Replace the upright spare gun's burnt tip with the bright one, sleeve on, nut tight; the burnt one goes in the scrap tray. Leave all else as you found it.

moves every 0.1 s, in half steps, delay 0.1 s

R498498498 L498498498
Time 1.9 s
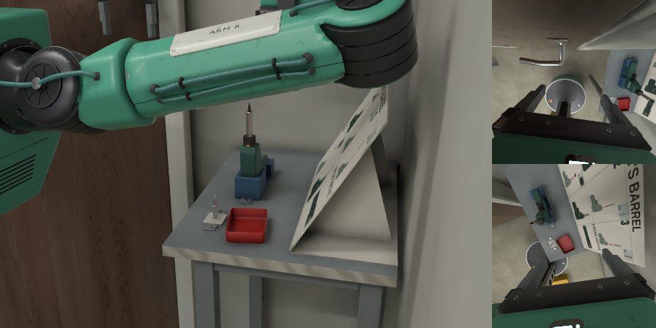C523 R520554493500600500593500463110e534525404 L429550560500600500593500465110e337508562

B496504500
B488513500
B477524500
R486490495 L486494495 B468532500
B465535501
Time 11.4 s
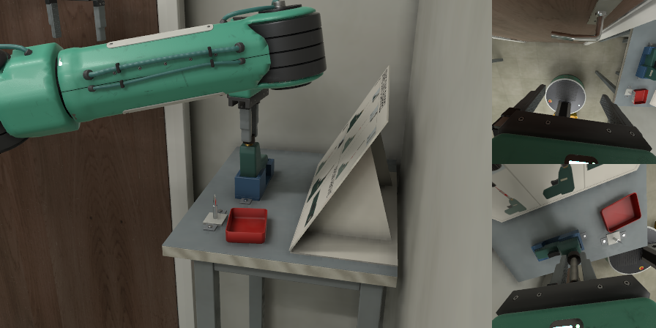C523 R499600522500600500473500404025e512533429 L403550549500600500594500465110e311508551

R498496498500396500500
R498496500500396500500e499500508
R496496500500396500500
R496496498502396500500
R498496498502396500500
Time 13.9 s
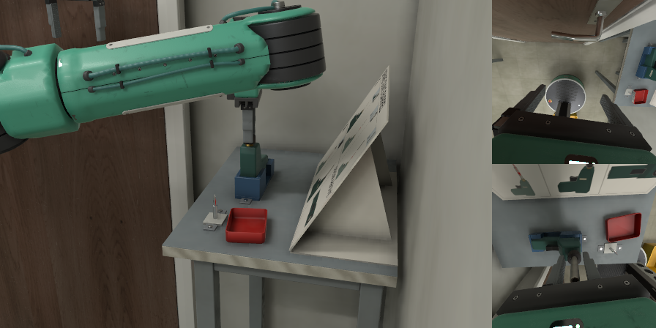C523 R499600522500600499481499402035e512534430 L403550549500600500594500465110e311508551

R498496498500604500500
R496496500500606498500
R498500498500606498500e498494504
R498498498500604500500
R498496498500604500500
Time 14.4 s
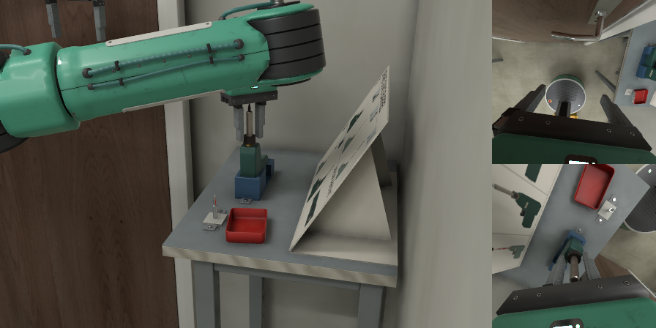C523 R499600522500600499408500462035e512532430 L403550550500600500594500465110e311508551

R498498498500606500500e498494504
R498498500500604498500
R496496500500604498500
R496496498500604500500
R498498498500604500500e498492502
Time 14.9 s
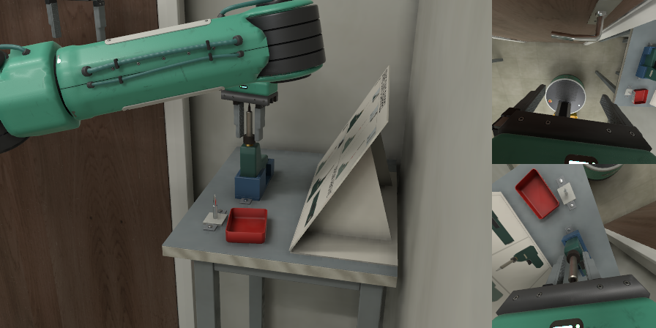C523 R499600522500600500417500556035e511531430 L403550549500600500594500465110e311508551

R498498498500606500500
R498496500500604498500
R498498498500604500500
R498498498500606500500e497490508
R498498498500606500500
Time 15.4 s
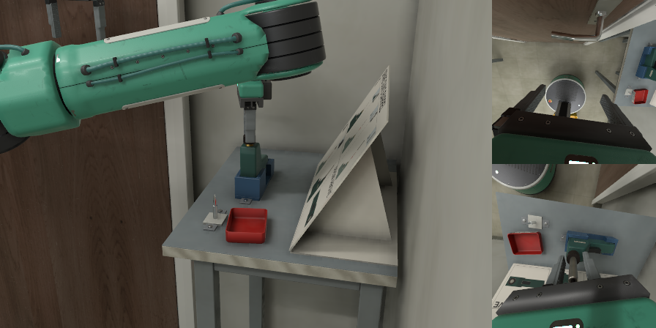C523 R499600522499600501501499600035e511530429 L403550549500600500594500465110e311508551

R496496500500604500500
R496498498498604500500
R498498498498604500500e497492510
R498498498500598498500
R498496500500560498500
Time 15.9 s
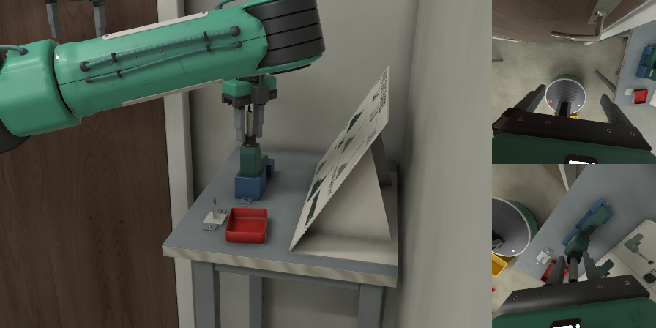C523 R499600522500600500584500555035e511528430 L403550549500600500594500465110e311508551

R498496498500522500500
hold
R498498498
R498498498500498500481
R496498498500490500500
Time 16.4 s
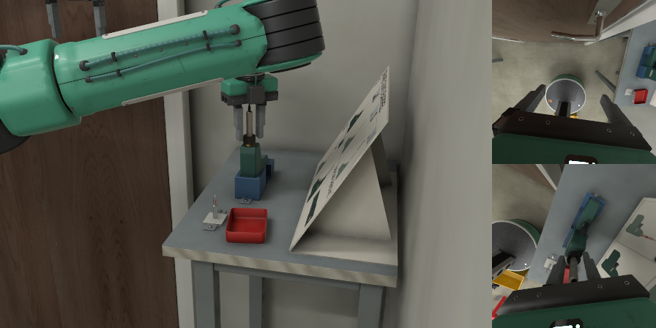C523 R499600522500600500592500539035e511528430 L403550549500600500594500465110e311508551

R496496500500478500500
R498496500500458500500
R498496498500438500500
R498498498502416500500e500504504
R496498498502402500500
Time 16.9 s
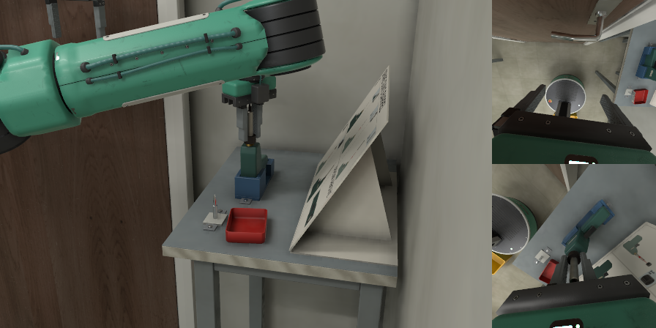C523 R499600522500600500571500571026e511529430 L403550550500600500594500465110e311508551

R496496498500396500500
R498496500500396500500e499500508
R498496500500396500500
R498498498502396500500
R498498498502394500500
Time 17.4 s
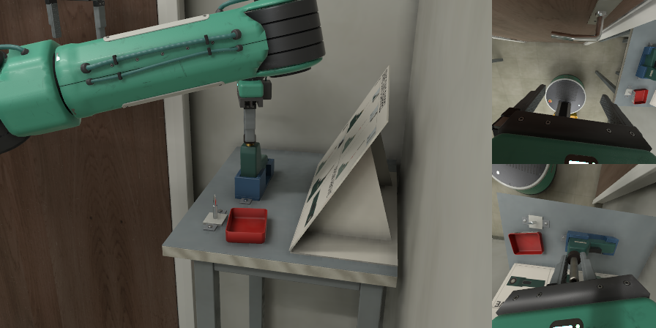C523 R499600522500600500481500598026e511529430 L403550549500600500594500465110e311508551

R498496498502394500500e500504504
R498496500500394500500
R498496500500396500500
R496496500502396500500
R496498498502396502500e500504502
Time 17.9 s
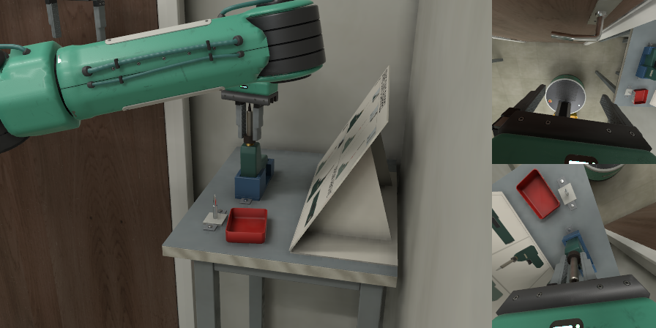C523 R499600522500600499408500538026e511531430 L403550550500600500594500465110e311508551

R498498498500396500500
R498496498500396500500
R498496498500396500500e500502502
R498496498500396500500
R498496498500396500500
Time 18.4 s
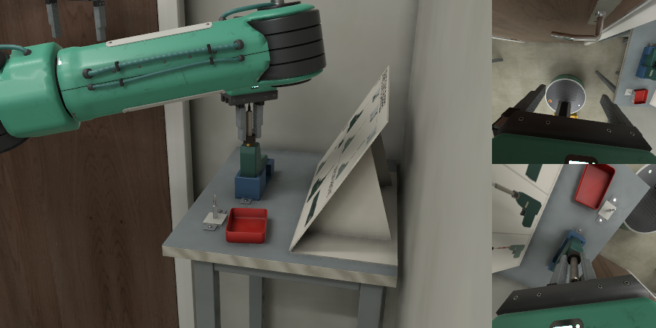C523 R499600522500600500417500444026e512532430 L403550550500600500594500465110e311508551

R498496498500394500500e500504504
R498496498500394500500
R496496500500396500500
R496496500500396500500e499502508
R498496500500396500500
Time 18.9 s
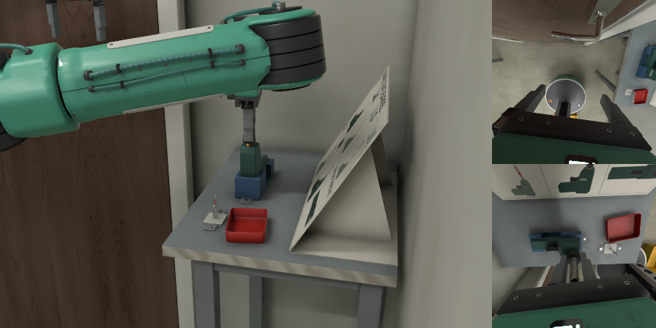C523 R499600522500600499501499400026e512534430 L403550549500600500594500465110e311508551

R498496498500396500500
R498496498502396502500e500502502
R498496498502394502500
R496496498500396500500
R496496500500394500500
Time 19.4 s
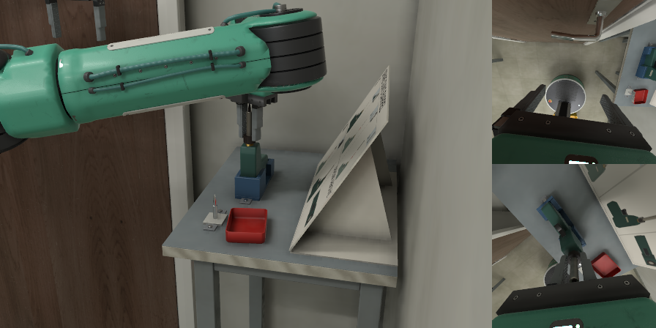C523 R499600522500600500584500445026e512535429 L403550549500600500594500465110e311508551

R496496500500402500500e499500508
R498496498502440500500
R498496498502478500500
hold
hold
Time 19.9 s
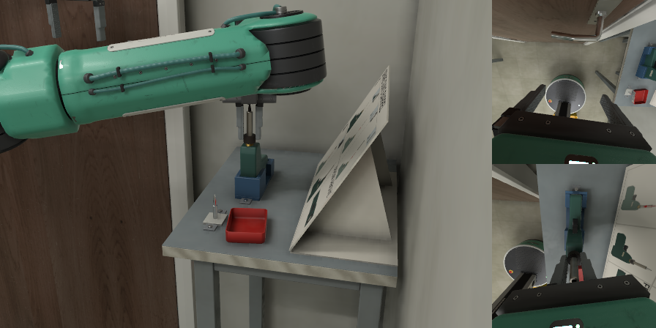C523 R499600522500600500600500500026e512535429 L403550549500600500594500465110e311508551

R496496498500510500510
R496496498500524500500
R498496498500542500500
R498498498500562500500
R498498500500584500500e498494506
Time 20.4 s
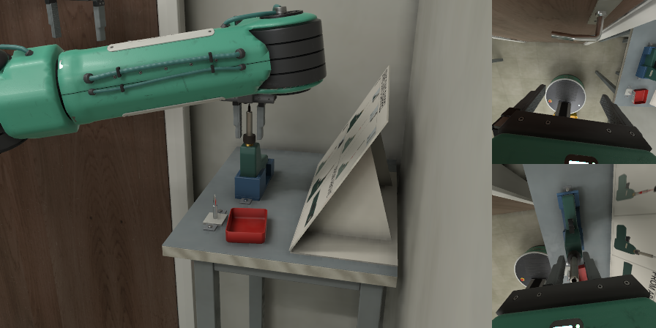C523 R499599522500600500597500476036e512535429 L403550549500600500594500465110e311508551

R498498500500598500500
R498498498500602498500
R498498498500604498500e498496506
R498498498500604500500
R496496498500604500500
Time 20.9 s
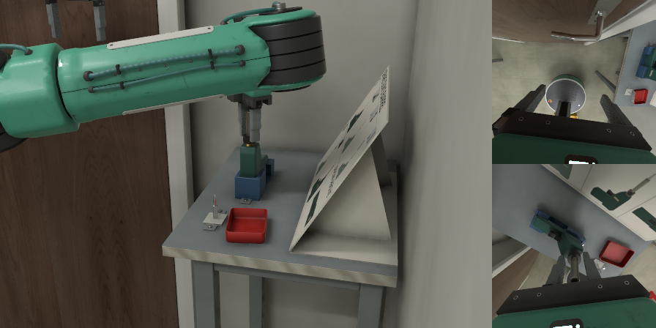C523 R499600522501600500539500408036e512534429 L403550549500600500594500465110e311508551

R498498498500604500500e498494504
R498498498500606500500
R498496498500606500500
R498498498500604500500e498496506
R498498500500604500500
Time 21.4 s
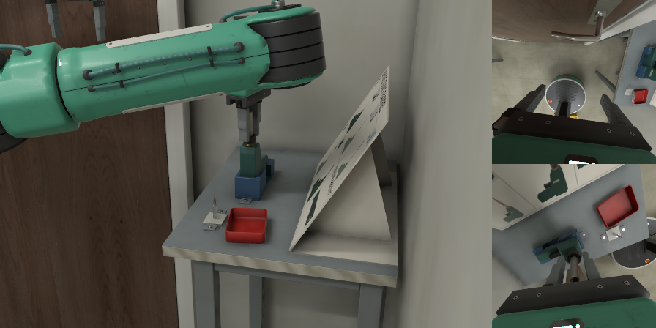C523 R499600522500600499445499417036e512533430 L403550549500600500594500465110e311508551

R496496500500606498500
R496496498500604498500e498494504
R498498498500604500500
R498498498500604500500
R498498498500606500500e498494504
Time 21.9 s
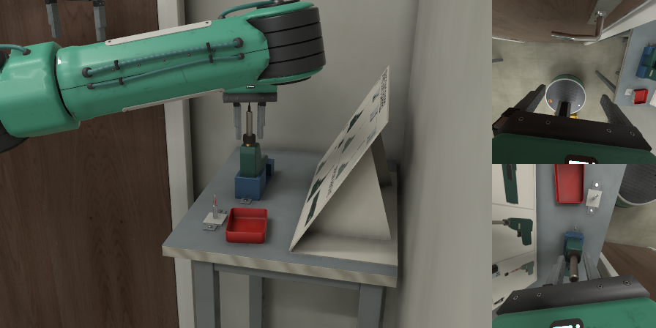C523 R499600522499600500400499500036e512532430 L403550549500600500594500465110e311508551

R498496498500606498500
R498496498500604498500
R498498500500604500500e498494504
R498498500500606500500
R498496500500604498500
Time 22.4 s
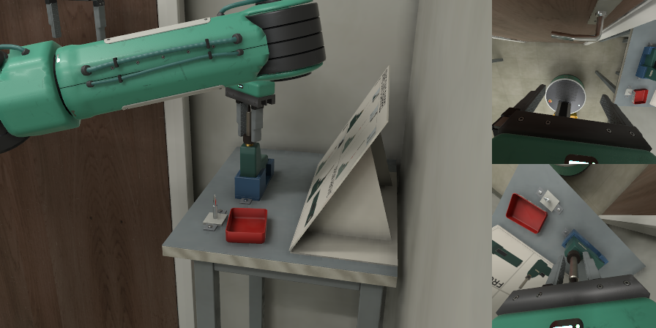C523 R499600522499600500445499584036e511531429 L403550549500600500594500465110e311508551

R496498498500604500500
R496498498500604500500e497490508
R498498498500604500500
R498496498500606500500
R498498498500606500500
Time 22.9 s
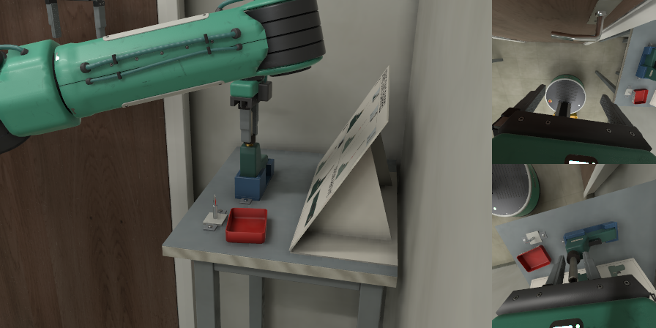C523 R499600522500600501539499592036e511529430 L403550549500600500594500465110e311508551

R498498498498604500500e497490508
R496498498498596500500
R496496500500560500500
R498496498500522498500
hold
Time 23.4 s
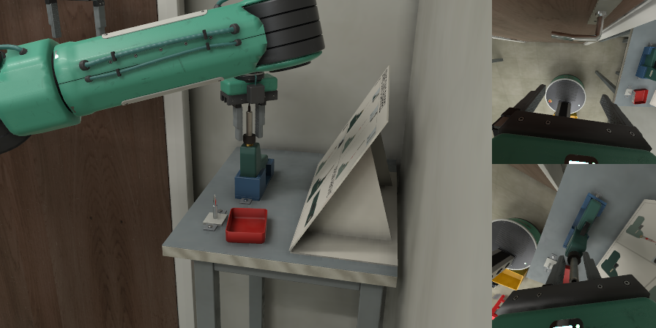C523 R499600522500600500592500539036e511528430 L403550549500600500594500465110e311508551

R498498498
R498498500500498500481
R498498500500490500500
R498498498500478500500
R498498498500458502500
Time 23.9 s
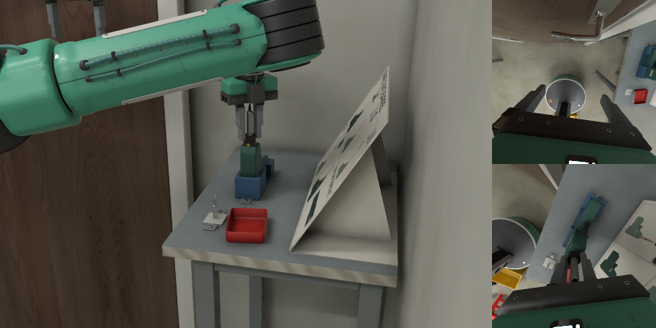C523 R499600522500600500590500544026e511528430 L403550549500600500594500465110e311508551

R496498498500438502500
R496498498500418500500e500502502
R496498498500402500500
R498498498500396500500
R498498498500396502500e500504504
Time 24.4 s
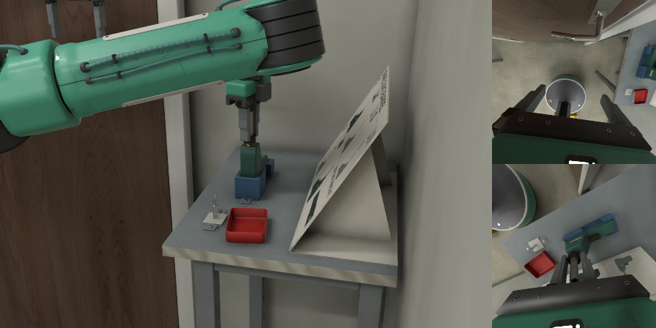C523 R499600522500600500539500592026e511529430 L403550549500600500594500465110e311508551

R498498498500396500500
R498498498500396500500
R498498500500394500500
R498498500500394500500e499500508
R498498500500396500500
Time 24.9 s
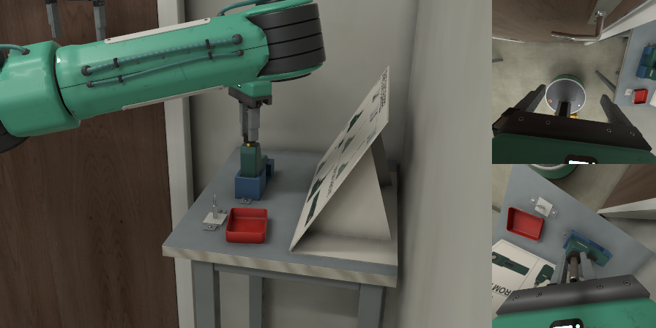C523 R499599522500600500445500583026e511531430 L403550549500600500594500465110e311508551

R498498498502396500500
R498498498502396500500
R498498500502396500500e500506504
R498498500500396500500
R496498500500394500500
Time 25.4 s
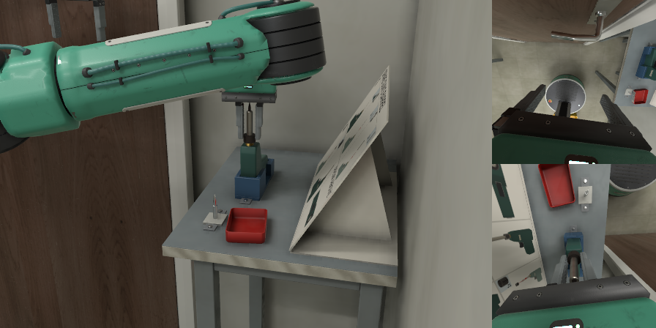C523 R499599522500600500400500501026e512532430 L403550549500600500594500465110e311508551

R498498498500394500500e500502502
R498498498502394500500
R498498498502396500500
R498498500500396500500e499500508
R498496500500394500500
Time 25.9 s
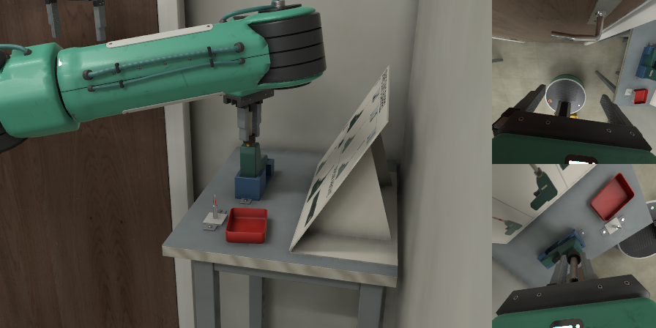C523 R499599522500600500445500417026e512533429 L403550549500600500594500465110e311508551

R496496500500394500500
R498498500502396500500
R498498498502396500500e500502502
R498496498500396500500
R496496498500396500500
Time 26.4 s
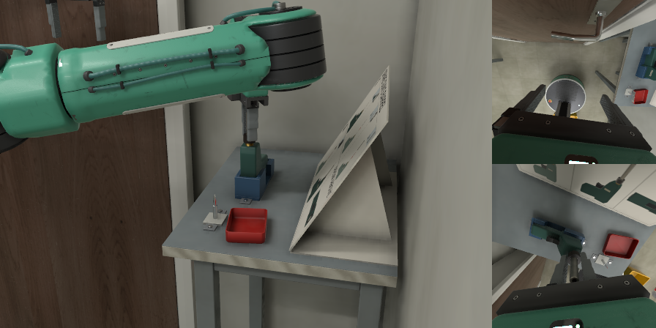C523 R499599522500600500539500408026e512534429 L403550549500600500594500465110e311508551

R496496500500394500500
R496496498500394500500e498498506
R498496498500394502500
R498496498500402502500
R498496500500438500500
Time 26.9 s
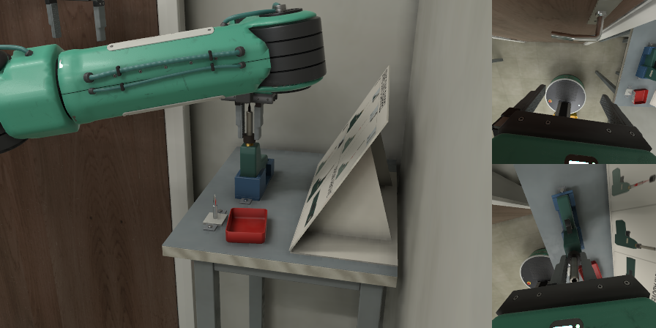C523 R499599522500600500598500482026e512535429 L403550549500600500594500465110e311508551

hold
hold
R496498498502500500500
hold
hold
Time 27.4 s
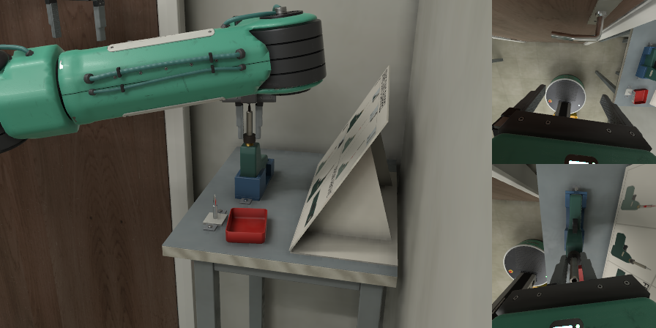C523 R499599522500600500600500499026e512535429 L403550549500600500594500465110e311508551

R498496500500510500510
R498496500500522500500
R498498498500542500500
R498498498500562500500e498492504
R498498498500584500500
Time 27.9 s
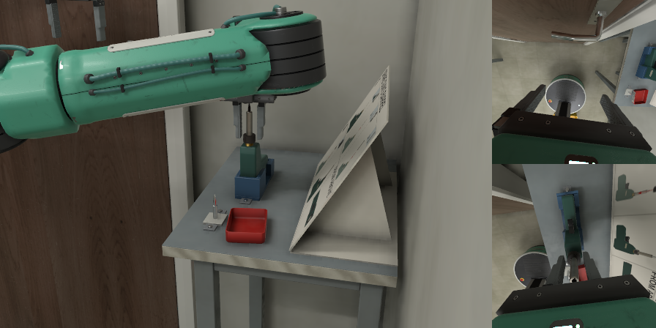C523 R499599522500600500597500476036e512535429 L403550549500600500594500465110e311508551

R496496498500600500500
R496498498500604500500
R498498498500606500500e498494504
R498498498500608500500
R498496498500608500500
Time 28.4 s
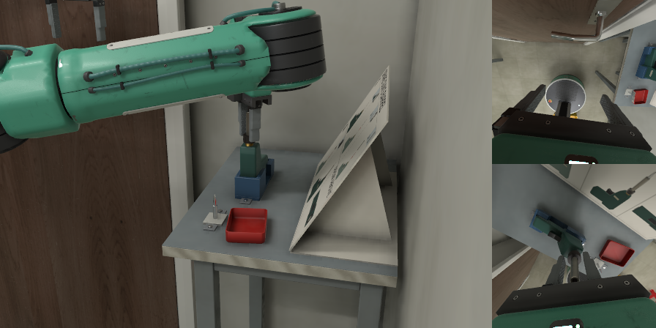C523 R499599522500600500538500407036e512534429 L403550549500600500594500465110e311508551

R498496498500606498500
R498498498500608498500e498492504
R498498500500608500500
R498496500500606500500
R498498498500606500500
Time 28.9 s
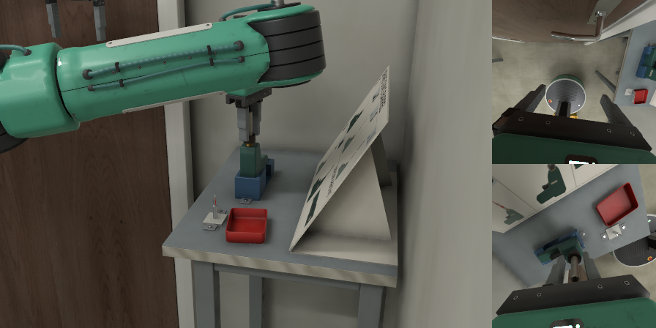C523 R499599522500600500442500419036e512533430 L403550549500600500594500465110e311508551

R498498498500608498500e498492504
R498498498500608498500
R496496498500606500500
R496498498500606500500e498494504
R498498498500606498500
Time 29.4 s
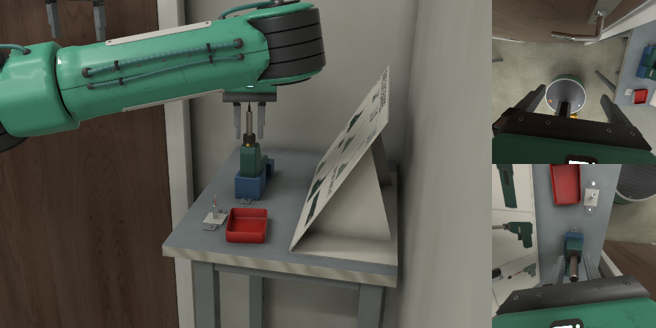C523 R499599522499600500400499506036e512532430 L403550549500600500594500465110e311508551

R498496498500606498500
R498498500500606500500
R498498500500608500500e497490508
R498498498500608500500
R496496498500606498500
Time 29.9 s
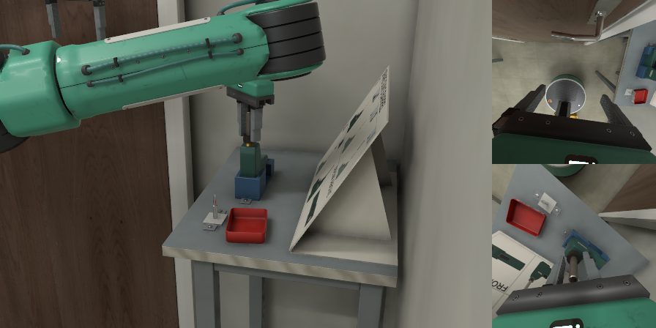C523 R499599522500600500452500588036e511530430 L403550549500600500594500465110e311508551

R496498498500600498500
R498498498500562500500
R498498498500522500500
hold
hold
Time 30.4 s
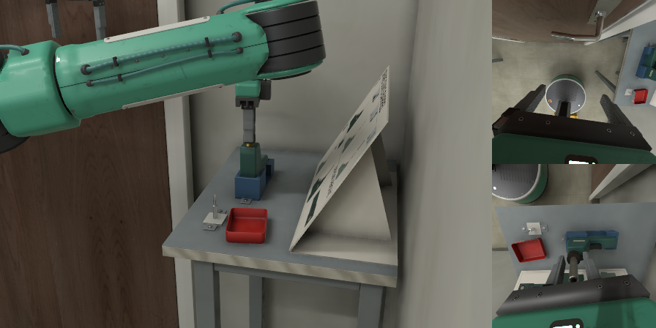C523 R499599522500600500508500600036e511530429 L403550549500600500594500465110e311508551

R498496500500490500480
R498496500500476500500
R498498498500456500500e498496506
R498498498500438500500
R498498498500416500500
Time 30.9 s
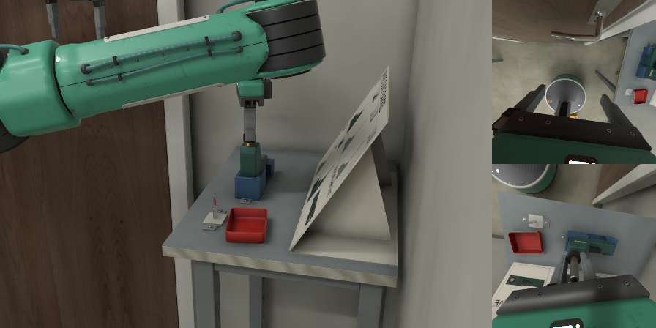C523 R499599522500600500484500599026e511530430 L403550549500600500594500465110e311508551

R498498498500400500500
R498498498500392500500e498500506
R498498498500390500500
R498498498500390500500
R498498500500390500500
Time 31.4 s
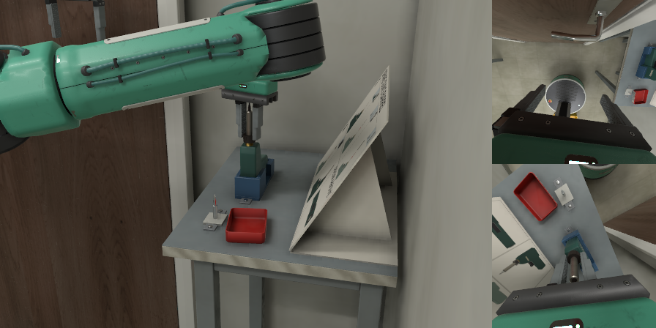C523 R499599522500600500410500543026e511531430 L403550549500600500594500465110e311508551

R498498500500392500500e500504504
R498498498502392500500
R498498498502390500500
R498498498500390500500e499500508
R498498500500390500500
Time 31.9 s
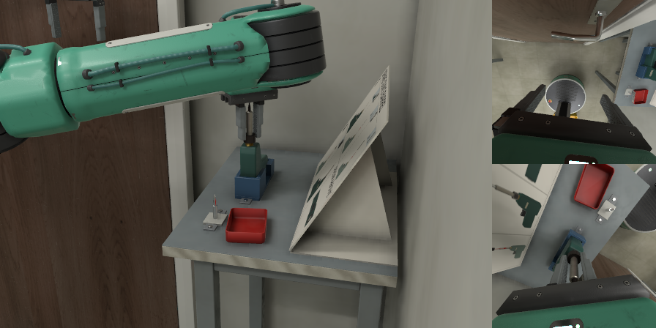C523 R499599522500600500417500445026e512533429 L403550549500600500594500465110e311508551

R498496500500398500500
R498498498500436500500
hold
hold
hold
